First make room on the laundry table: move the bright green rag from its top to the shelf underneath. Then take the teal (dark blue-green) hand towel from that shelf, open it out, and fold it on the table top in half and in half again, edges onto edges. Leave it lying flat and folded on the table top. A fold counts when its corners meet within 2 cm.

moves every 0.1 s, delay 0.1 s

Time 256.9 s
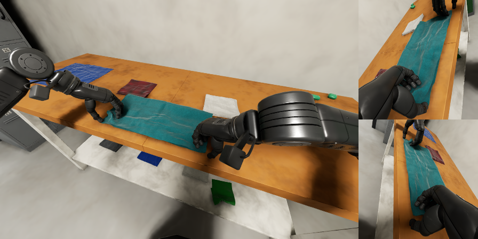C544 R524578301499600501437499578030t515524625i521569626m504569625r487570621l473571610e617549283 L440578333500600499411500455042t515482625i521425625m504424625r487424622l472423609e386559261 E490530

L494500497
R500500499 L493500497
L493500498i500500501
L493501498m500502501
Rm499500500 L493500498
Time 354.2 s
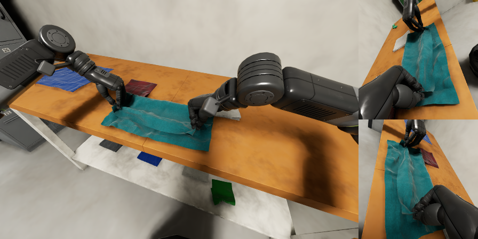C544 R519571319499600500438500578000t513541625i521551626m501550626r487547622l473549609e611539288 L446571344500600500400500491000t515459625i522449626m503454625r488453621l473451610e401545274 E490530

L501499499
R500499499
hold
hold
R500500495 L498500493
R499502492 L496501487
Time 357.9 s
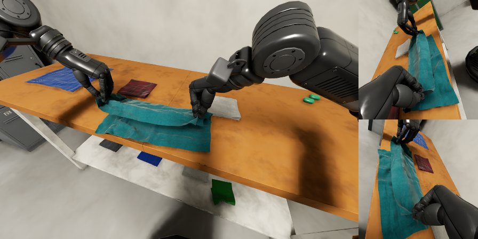C544 R518557315500600500438500578000t513541625i521551626m501550626r487547622l473549609e609532288 L443557331499600500400499491000t515459625i522449626m503454625r488453621l473451610e393539267 E490530

R498528489 L498528489
R499525493 L498525492
R499520495 L499519495
R500516496 L499516497
R500511498 L500511498
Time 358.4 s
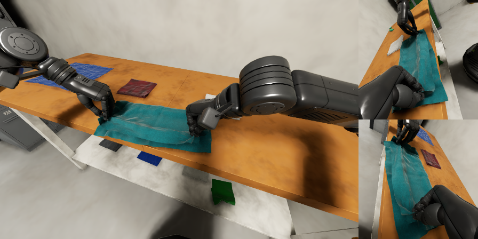C544 R517571310499600500438500578000t513541625i521551626m501550626r487547622l473549609e611537287 L441571326500600500400500491000t515459625i521449626m503454625r488453621l473451610e386547261 E490530

R500507499 L500507498
R500503499
L500500499
hold
hold
R501501499501493500500 L500501499
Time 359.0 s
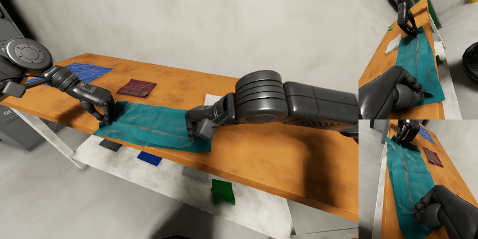C544 R517575310499600500438500578000t513541625i521551626m501550626r487547622l473549609e611539288 L441575326500600500400500491000t515459625i522449626m503454625r488453621l473451610e386549261 E490530

R502503498502487501500 L500503499
R503504498502485501500 L501504499
R502503499501486501500 L501503499
R501501499501491501500
L499500500
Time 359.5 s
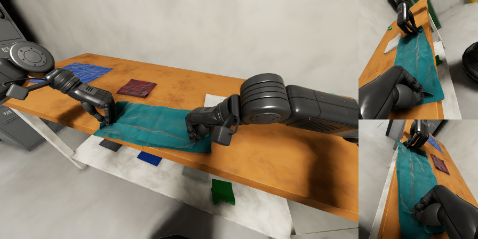C544 R517577310498600502424498565000t512541625i521551626m501550626r487547622l473549609e614542285 L441577326500600500400500491000t515459625i522449626m503454625r488453621l473451610e385550261 E490530

R500499499500500500500
hold
hold
R501500499 L500500499
R501501499499500500500
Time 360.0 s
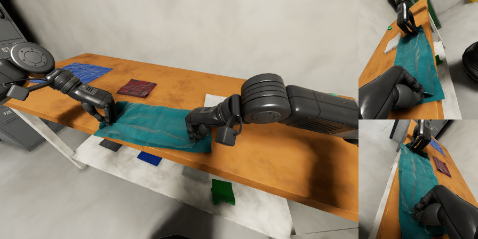C544 R517577310498600502422497563000t512541625i521551626m501550626r487547622l473549609e615543285 L441577326500600500400500491000t515459625i522449626m503454625r488453621l473451610e385550261 E490530

R500501498499501500500 L501500500500501500500
R499501498500503500500 L501500502500502500500
R499501496500504500500 L502500505500503500500
R499501495500505500500 L502499507500504500500
R499501494500506499500 L503499508500505500500
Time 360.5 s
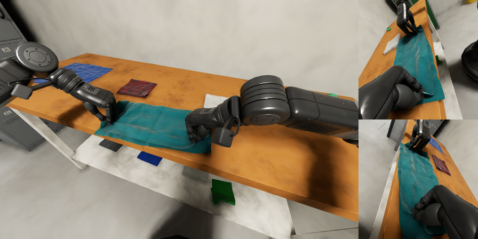C544 R517577309498600502425497566000t512541625i521551626m501550626r487547622l473549609e615543285 L442577328500600500400500494000t515459625i522449626m503454625r488453621l473451610e387550262 E490530

R499500494500506499500 L503500509500506500500
R499500493500506500500 L503500510501506500500
R499501493500507500500 L504499510501506500500
R498501494500506500500 L503500508500505500500
R498500495500505500500 L502500507500504500500
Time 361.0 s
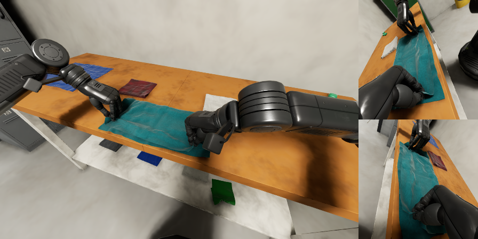C544 R516577307499600502433498574000t512541625i521551626m501550626r487547622l473549609e613541287 L443577333500600500400500505000t515459625i521449626m503454625r488453621l473451610e393549268 E490530

R499500496
R500500498500502500500 L501500501500501501500
hold
hold
R500500498500499500500t506536482i498481491
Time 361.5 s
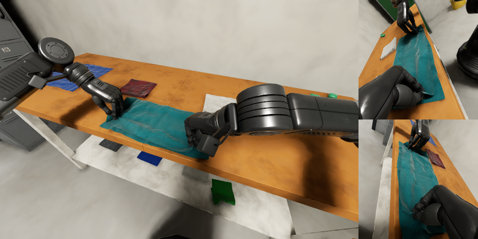C544 R516577306499600502436497577000t513541625i521551626m501550626r487547622l473549609e611540288 L444577335500600500400500508000t515459625i521449626m503454625r488453621l473451610e396549271 E490530

R501500497500495501500t505524489i499491496m503495496r499506501l498506501
R503500497501491501500t503499498i500507500m502510499r499515501l498513501
R504500497t503483499i500519499m501520500r499522500l500522500
R503500496t502477500i499518500m501516500r500516499l501519500
R502500496t501476500i499519499m501513500r501508499l501512499
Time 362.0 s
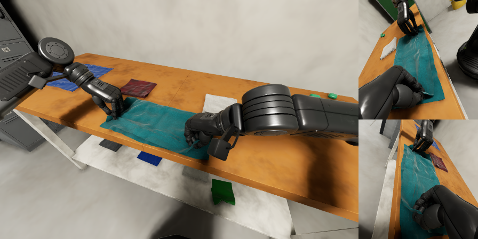C544 R517577305498600503430496572012t515536624i521562625m503564626r486564622l471566610e614542286 L444577335500600500400500508000t515459625i521449626m503454625r488453621l473451610e396549271 E490530

R502500496t500481499i500508499r501506500l501506499
R503500497t500486499i500502500r501505500
R503500497
R503500496t500498501i500501501m500499500r500500499l500499500
R502500496t500512500i500498499m500497499r500496500l500496500
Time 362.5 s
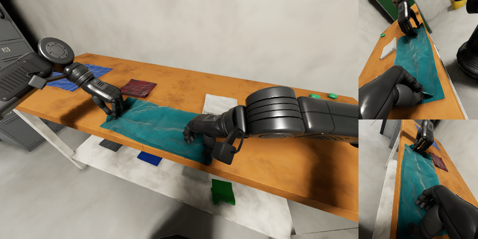C544 R518578303498600503430496572043t516515623i521573626m504572626r488573622l473575609e615542284 L444577335500600500400500508000t515459625i521449626m503454625r488453621l473451610e396549271 E490530

R503501496t501521498i500493498m500495498
R503501497t501526495i500489497m500494498l500497500
R502501497t501517497i500492499m500495499r500498500l500498500
R502500497t500505500i500497500r500496500l500496500
R501500497t499495502i500501501m500498501r500495500l500495500
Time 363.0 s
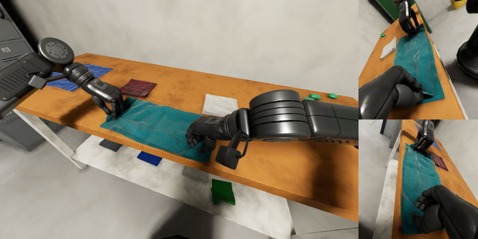C544 R520578302498600503430496572009t517541620i521564623m504565624r488568622l473570609e616542283 L444577335500600500400500508000t515459625i521449626m503454625r488453621l473451610e396549271 E490530

Rt499493503m500498501r500495500l500495500
R500501499t499493502i500501501r500496500l500496500
Rt499494502
Rr500498500l500498500
Rt499494502i500502501
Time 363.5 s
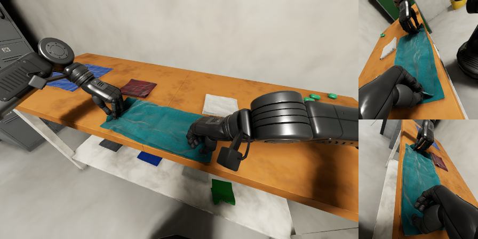C544 R520578302497600503430496572014t516535622i521565624m504564625r488562622l472564609e617542283 L444577335500600500400500508000t515459625i521449626m503454625r488453621l473451610e396549271 E490530

Rr500499500l500499500
R501501499499499500500r500499500l500499500
R502501498499498499500r500499500
R503500498498498499500l500499500
R505500497498497498500r500499500
R506500496498496497500m500499501
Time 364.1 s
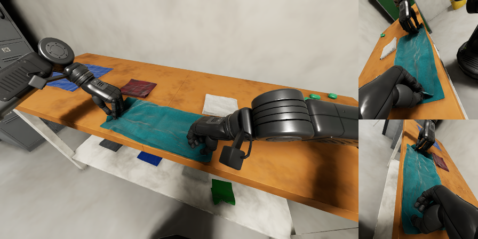C544 R520578302498600501429497570016t515534623i521567625m504563625r488560622l472562609e617542282 L444577335500600500400500508000t515459625i521449626m503454625r488453621l473451610e396549271 E490530

R507499495497495497500t500496501
R508500494497494497500
R510500493498493498500
R510500493499493499500i500496499l500499500
R511500493500493499500
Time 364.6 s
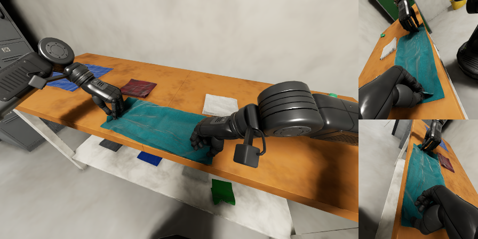C544 R524577299502600498422502563023t515529624i521572626m504563626r488559622l472562609e620543279 L444577335500600500400500508000t515459625i522449626m503454625r488453621l473451610e396549271 E490530

R511500493500493499500
R510500493500493500500
R509500493499493500500
R507500495
Rt500494500i500496499m500509499r500511500l500509500
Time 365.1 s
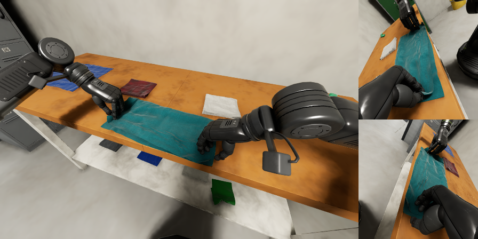C544 R529577296502600498415502553024t515529624i521574626m504563626r488559622l472561609e625545273 L444577335500600500400500508000t515459625i522449626m503453626r488453621l473451610e396549271 E490530

Rt500492500i500496499m500513499r500512500l500510501 L498500499
Rm500512499r500512500l500510500
Ri500496499m500504500l500507500
Rm500499501r500502500
R500499499500500500500
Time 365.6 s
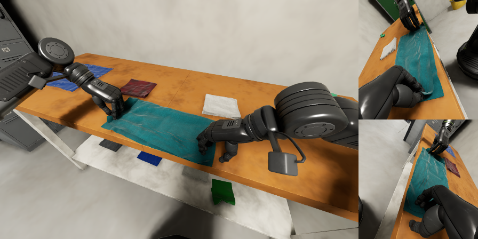C544 R530577296502600498414503552038t515522624i521574626m504575624r488573622l472572609e626545272 L444577335500600500400500508000t515459625i522449626m503453626r488453621l473451610e395549271 E490530

R500497498i499495498
R500496497500500499500i499494499m500498500
R501496493m500499500
R502498489i500493499
R503500487i500492499
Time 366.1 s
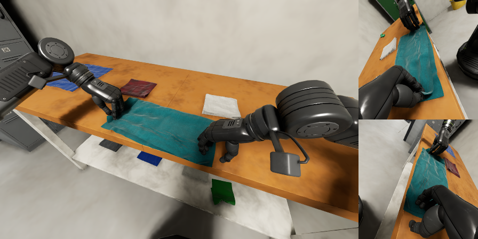C544 R530576295502600498414503552038t515521624i521575625m504572626r488573622l472574609e626545272 L444577335500600500400500508000t515459625i522449626m503453626r488453621l473451610e396549271 E490530

R503501488i500490498
R503502492i500488498
R502502496i500486498
Ri499484498
Ri499483497
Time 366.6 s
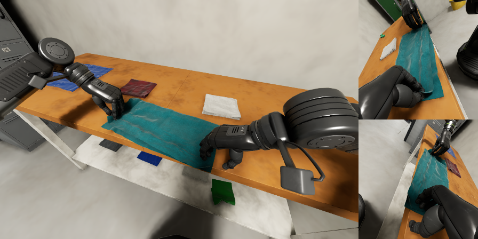C544 R531577291502600498415503552039t515521624i521579626m504572626r488573622l472574609e627545270 L444577335500600500400500508000t515458624i522448626m503453626r488453621l473451610e396549271 E490530

Ri499482497
Ri500481496
Ri500481496
Ri499480495
Ri499480495
Ri499479495
R501501498
Ri499479495m500501499
R502502497i499479495
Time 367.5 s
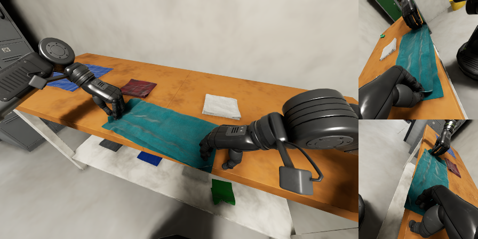C544 R531577291502600498415502552037t515521624i521575625m504572625r488573622l472574609e627545270 L445577334500600500400500508000t515458624i522448626m503452626r488453621l473451610e396549271 E490530

R502502498
R502501500i500486496
R502500502i501509503m500499501
R502500503i501516504
R502501504i501516504m499498501
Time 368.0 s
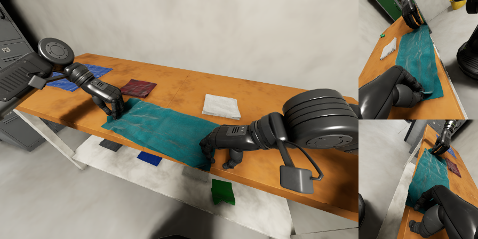C544 R531578292502600498414503552031t515521624i521560623m504574625r488573622l472574609e627545270 L444577335500600500400500508000t515458624i522448626m503452626r488453621l473451610e395549271 E490530

R502501504
R502501503m499497501
Rm500497501
R501501500i500502500
hold
Rm500497500
hold
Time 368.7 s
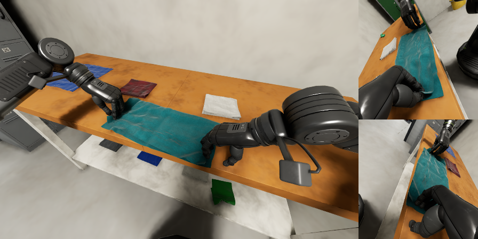C544 R532577293502600498414502551036t515521624i521572625m504573626r488573622l472574609e628546270 L444577335500600500400500508000t515458624i522448626m503452626r488453621l473451610e396549271 E490530

hold
R495489502499501499500i500501501
R489480506499503499500
R477479511500508500500
R468483515501512500500i500499499m500501499
R462487517501514500500
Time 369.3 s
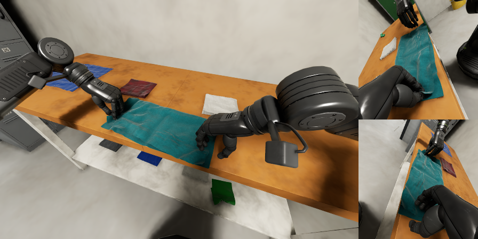C544 R525571297502600497419503558036t515521624i521573626m504570626r488573622l472574609e622542276 L444577335499600500400499508000t515458624i522448626m503453626r488453621l473451610e395549271 E490530

R461491517502514501500m500502500
R461493516502514501500e458481529
R460493516501515501500
R460496515501514500500
R460500514501513500500
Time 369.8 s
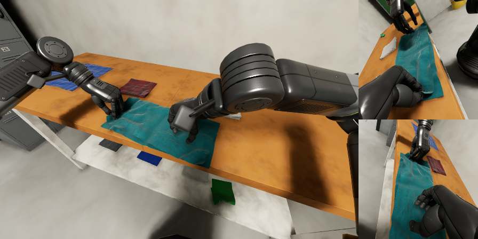C544 R505566306501600498437502577036t515521624i521572625m504572625r488573622l472574609e600532294 L444577335500600500400500508000t515458624i522448626m503453626r488453621l473451610e395549271 E490530

R459502514501513500500
R460502513501513500500
R462502512501512500500
R464502511501511501500e458492506
R470502509500509501500
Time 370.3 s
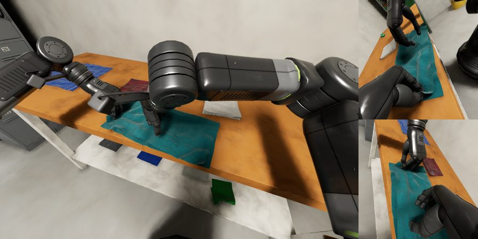C544 R484568314501600499456501590036t515521624i521572625m504572625r488573622l472574609e575527303 L444577335500600500400500508000t515458624i522448626m503453626r488453621l473451610e396549270 E490530

R479501506500506501500
R490501503500503500500
R498500501501501500500
hold
hold
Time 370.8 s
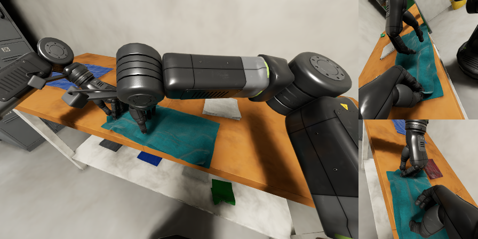C544 R476569316501600499464501593036t515521624i521572625m504572625r488573622l472574609e563526304 L444577335500600500400500508000t515458624i522448626m503453626r488453621l473451610e396549271 E490530

hold
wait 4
R496499499504496503500
R491500498509491506500
R488500498512488508500
R487500498512487509500
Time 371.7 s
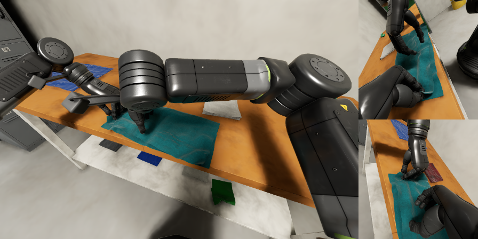C544 R473569317497600506458494590036t515521624i521572625m504572625r488573622l472574609e564527304 L444577335500600500400500508000t515458624i522448626m503453626r488453621l473451610e396549271 E490530

R486501498512487509500
R486501498512487508500
R487501498512488508500
R488502499512488508500
R491507499509491507500e505514502
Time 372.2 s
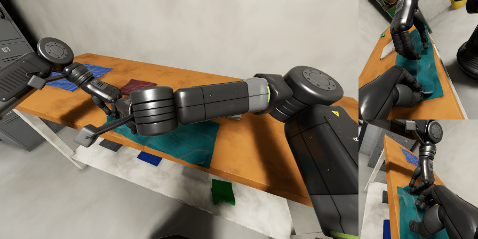C544 R465570317479595524441467574036t515521624i521572625m504572625r488573622l472574609e568533305 L444577335500600500400500508000t515458624i522448626m503453626r488453621l473451610e396549271 E490530

R495512499505495504500
R498509498502497502500
R500503499501499501500
hold
hold
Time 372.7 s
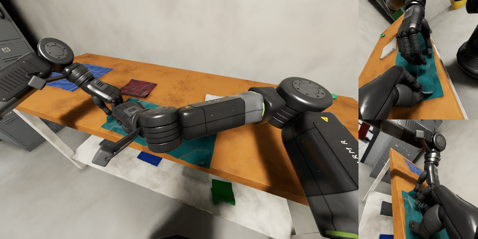C544 R462574317469590531437457564036t515521624i521572625m504572625r488573622l472574609e569538306 L444578335500600500400500508000t515458624i522448626m503453626r488453621l473451610e396549271 E490530

R501500499
R501502499
R501504500
R501504500
R501504500
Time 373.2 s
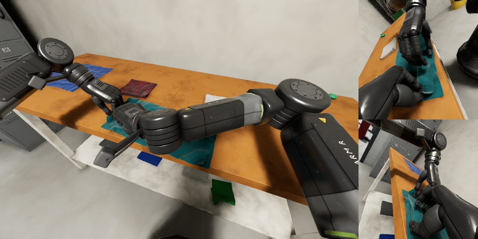C544 R462575317469590531437457565036t515521624i521572625m504572625r488573622l472574609e569539307 L444578335500600500400500508000t515458624i522448626m503453626r488453621l473451610e396549271 E490530

R501505499
R501498499 L501499499
hold
R500498500t500496501
Rt500499501
